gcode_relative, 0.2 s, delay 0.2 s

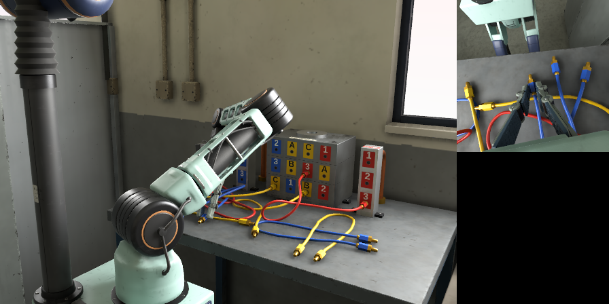R 418 159 27, -49 -10 -87, -19 98 0, 17. Base. Camera -515 -555 474, 81 55 -23, 56 -83 0

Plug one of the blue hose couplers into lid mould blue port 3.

G91 G1 X4.7 Y-1.0 Z17.9 A0.1 B-0.1 C-6.5 S0.0
